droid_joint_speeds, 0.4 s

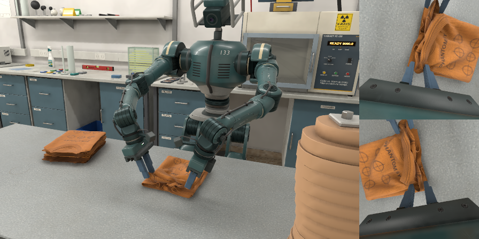R joints 72 8 -77 36 92 -78 -64, 596 -68 849, -10 34 -94, 99 -3 -12, 25. L joints 72 13 -80 40 95 -76 -63, 595 86 847, -9 -34 -94, -99 -4 11, 25. Torso joints 414. Base. Camera 1336 345 1302, -89 -36 -29, -38 92 2

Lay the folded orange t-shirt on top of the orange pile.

[0.01, 0.01, 0.01, 0.03, -0.10, 0.20, -0.04, 0.77, 0.01, 0.00, 0.01, 0.01, -0.11, 0.19, -0.05, 0.78, 0.000, 0.000, 0.000, 0.000]
